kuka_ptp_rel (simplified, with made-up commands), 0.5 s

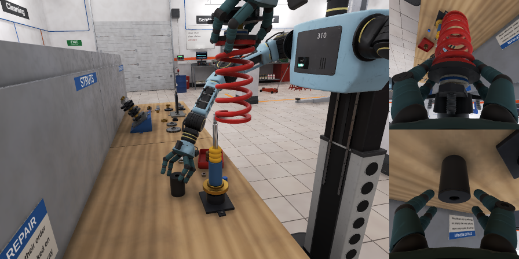R joints 71 18 -115 60 70 -18 -66, 619 -47 844, 48 38 -79, -62 78 0, 70, tips 19 -43 131, 19 43 131, -19 44 131, -19 -43 131. L joints 122 64 -96 99 -60 80 67, 500 219 1291, 25 -47 -85, 88 48 -1, 66, tips 20 38 130, 19 -44 131, -19 -43 131, -19 43 131. Torso joints 807. Base. Camera 696 687 1264, -20 -93 -31, -97 22 -3

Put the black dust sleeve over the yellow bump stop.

R: PTP_REL {A1 0.04, A2 -0.12, A3 -0.04, A4 -0.18, A5 0.43, A6 0.00, A7 -0.36}
R: GRIP(40.6)
R: SET_thumb({thumb_x 0.0, thumb_y 13.6, thumb_z -0.7})
R: SET_index({index_x 0.0, index_y -16.0, index_z -1.0})
R: SET_middle({middle_x 0.0, middle_y -16.1, middle_z -1.0})
R: SET_ring({ring_x 0.0, ring_y 15.8, ring_z -1.0})
L: PTP_REL {A1 -0.02, A2 0.01, A3 0.00, A4 -0.04, A5 0.00, A6 0.00, A7 -0.05}
L: GRIP(50.9)
